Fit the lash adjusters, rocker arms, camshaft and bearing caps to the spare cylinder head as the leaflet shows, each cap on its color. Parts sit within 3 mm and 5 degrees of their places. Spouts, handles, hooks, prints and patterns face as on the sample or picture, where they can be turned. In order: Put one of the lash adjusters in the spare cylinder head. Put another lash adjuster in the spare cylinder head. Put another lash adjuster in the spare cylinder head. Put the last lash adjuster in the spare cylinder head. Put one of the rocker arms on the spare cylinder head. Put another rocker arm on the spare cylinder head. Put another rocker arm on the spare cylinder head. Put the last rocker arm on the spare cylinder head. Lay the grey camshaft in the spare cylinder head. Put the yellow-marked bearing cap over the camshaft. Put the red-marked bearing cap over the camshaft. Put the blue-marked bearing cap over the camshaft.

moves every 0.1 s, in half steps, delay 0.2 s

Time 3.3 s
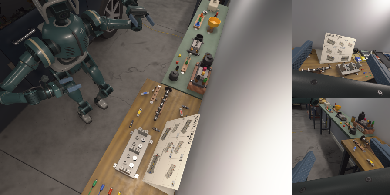C557 R419693392575518563565462434110e311713375 L511641459553516417422471445110e497696540

hold
R500496500 L500496500
R500484500e500484500 L500486500e500484500
R500470500e500468500 L500470500e500470500
R500456500e500456500 L500456500e500456500
R500448500e501452499 L500446500e500448497
R500444500e501448499 L500444500e502446496
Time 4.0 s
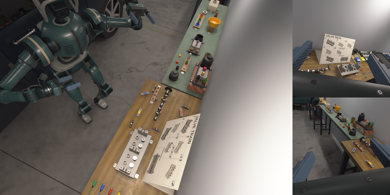C557 R419688392575518563565462434110e311710375 L511636459553515417422471445110e497693540

R500448500e501450499 L500448500e500450497
R500452500e500452500 L500452500e500452500
R500454500e500454500 L500454500e500454500
R500456500e500454500 L500456500e500456500
R500456500e500456500 L500456500e500456500
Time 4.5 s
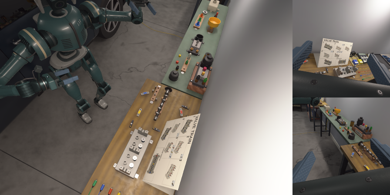C557 R419674392575518563565462434110e311697375 L511622459553516417422471445110e498680539

R500456500e500456500 L500456500e500456503
R500462500e499460501 L500462500e498460504
R500472500e498466504 L500472500e498470507
hold
hold
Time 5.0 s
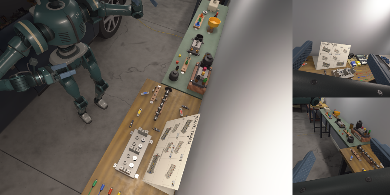C557 R419663392575518563565462434110e311684375 L511611459553516417422471445110e497667540

hold
hold
hold
hold
B504499498
B512497494
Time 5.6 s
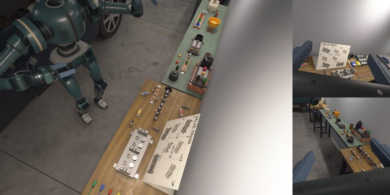C557 R419663392575518563565462434110e311683376 L511611459553516417422471445110e497666540

B523494490
B533491485
B542488481
B549486477
B556484474
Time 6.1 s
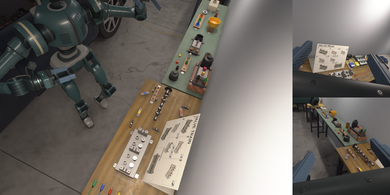C557 R422663380578518560562462431110e314683368 L517611443549515414419471448110e507666525

B561482472
B565481470
B567480469
B569480468
B568480469
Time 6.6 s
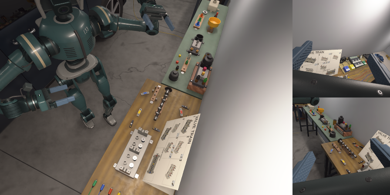C557 R429663352583518553555462426110e319683352 L529611405541516410415471456110e524666493

B566481470
B562482471
B558483473
B551485476
B544488480
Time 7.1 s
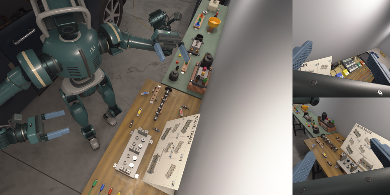C557 R433663317588518543547462420110e324683329 L538611359531516406411471465110e543666446

B535490483
B526493488
B517495492
hold
hold
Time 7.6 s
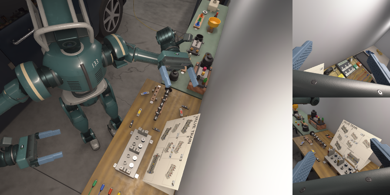C557 R433663296591518538542462417110e326683313 L541611331525516405409471471110e553666414

hold
hold
hold
hold
hold
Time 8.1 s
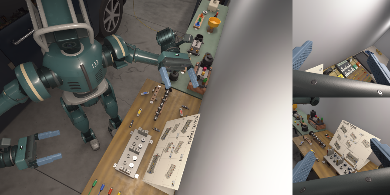C557 R433663296591518537542462417110e326683313 L541611332525515404409471471110e553666414

hold
L504520504506498503460
L510544510513496507460
L518570522528492518460
L525588535542486527460
L531604547550478532460
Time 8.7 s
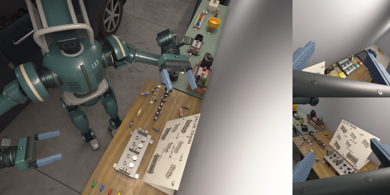C557 R433663296591518537541462417110e326683313 L542615333526520406410471469096e554668416

L534612556553474532460e503488541
L534616562550472530460e503482567
L531616567546470528467e499484575
L528618570540468525500e495490585
L524618571536468521500e491500578
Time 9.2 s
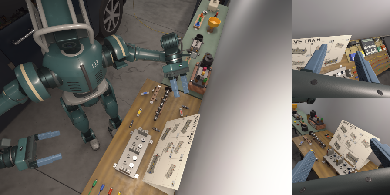C557 R433663296591518537542462417110e326683313 L551645346532566432429469436046e554665431

L519618573532470516500e485504572
L517618573529470513500
L512616574527468511500
L508618575524468511500
L504614574522470509500
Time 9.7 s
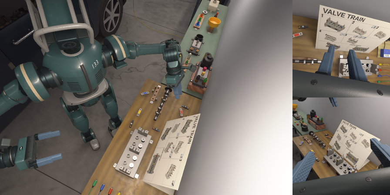C557 R433663296591518537541462417110e326683313 L557676365534587465456482412027e550665451

L498616574520470506500
L492614573517468506500
L490614573514468503500
L487612573513468502500
L481614573511468500500
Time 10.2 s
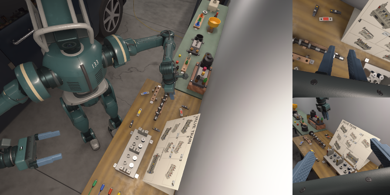C557 R433663296591518537542462417110e326683313 L557703383534593488480495402027e545662464

L476612570508468500500
L471610569506466500500
L469606566501464499500
L467602561499464496500
L469588552496468496500
